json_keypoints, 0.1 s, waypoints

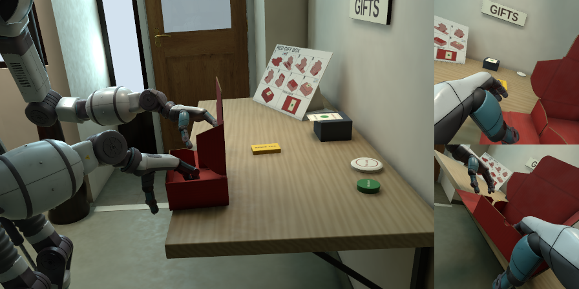R 525 -73 7, 21 10 -97, 82 53 23, 103, tips 21 -4 153, 30 120 155, 5 121 154. L 597 219 60, 32 -70 -64, -94 -31 -13, 83, tips 21 -6 153, 30 -109 155, 6 -110 154. Base. Camera 700 -1012 517, -4 93 -36, 100 2 -7
{"right": {"points": [500.2, -85.2, 124.2, 474.8, -105.5, -6.8, 575.6, -40.1, 21.7], "thumb": [21.3, -3.6, 153.0], "index": [30.2, 119.6, 154.7], "middle": [5.4, 120.9, 154.5]}, "left": {"points": [559.5, 302.3, 137.2, 548.8, 202.7, 53.3, 646.2, 234.8, 66.4], "thumb": [21.3, -5.9, 153.3], "index": [30.0, -109.4, 154.8], "middle": [5.7, -109.8, 154.4]}, "base": [0.0, 0.0, 0.000]}

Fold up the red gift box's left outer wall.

{"right": {"points": [508.0, -82.6, 107.7, 473.6, -106.6, -20.1, 574.4, -41.6, -1.9], "thumb": [21.4, -3.2, 153.0], "middle": [6.4, 115.9, 157.5]}, "left": {"points": [520.9, 321.8, 136.9, 531.6, 229.9, 44.6, 622.2, 272.7, 70.5], "thumb": [21.4, -5.3, 153.3], "index": [30.0, -109.6, 154.8], "middle": [5.7, -109.9, 154.4]}, "base": [-0.1, -0.1, 0.000]}
